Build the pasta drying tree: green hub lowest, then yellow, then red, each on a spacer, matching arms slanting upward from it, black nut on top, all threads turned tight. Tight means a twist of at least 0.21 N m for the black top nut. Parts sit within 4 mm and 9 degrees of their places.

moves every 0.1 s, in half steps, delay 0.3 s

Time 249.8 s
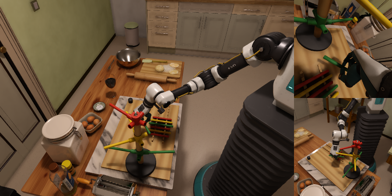C543 R491711418511599512408515464000t517535606i519557608m507545563r490543555l478542550e581664453

R500490463505534512500
R500496473502522509500
R501498486502512506500
hold
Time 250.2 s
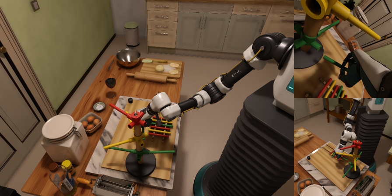C543 R490706409504599514400504501000t517535606i519557608m507545563r490543555l478542550e585672435

R502496499500502500500
hold
R502496499500500500500
hold
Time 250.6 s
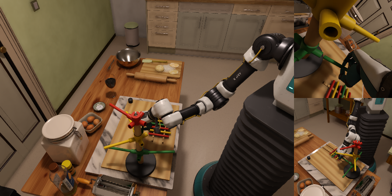C543 R490706405501599516401499512000t517535606i519557608m507545563r490543555l478542550e586673428

hold
hold
hold
R504498502
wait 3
